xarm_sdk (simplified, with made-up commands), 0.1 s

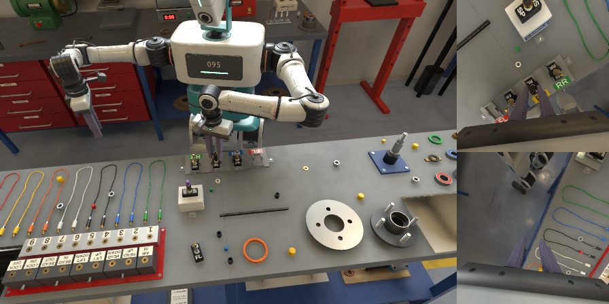R 359 -403 142, 0 0 -100, 88 48 0, 34. L 349 29 60, -1 0 -100, -19 -98 0, 23. Base. Camera 1007 204 797, -67 -13 -73, -16 99 -3
right.set_servo_cartesian([358.5, -403.1, 141.7, 179.9, 0.1, 118.5])
right.set_gripper_position(225)
left.set_servo_cartesian([349.0, 29.0, 60.1, 179.9, 0.3, -11.1])
left.set_gripper_position(154)
base.move(0.0, 0.0, 0.0)

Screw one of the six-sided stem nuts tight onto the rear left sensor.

left.set_servo_cartesian([348.9, 29.0, 60.4, 180.2, 0.0, 15.4])
base.move(-0.1, 0.0, 0.0)
